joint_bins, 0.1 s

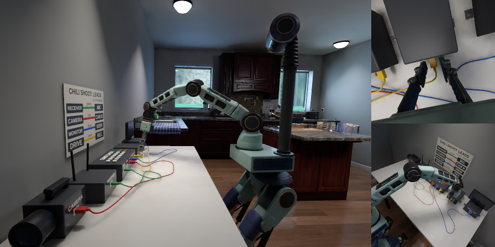R joints 19 54 -19 63 25 57 -39, 642 -305 62, 19 1 -98, -5 -100 -2, 35. Torso joints 317. Base. Camera 512 943 352, -13 -99 -10, -99 13 2

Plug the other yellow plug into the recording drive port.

127 123 128 133 127 129 127 65 128 128 128 128
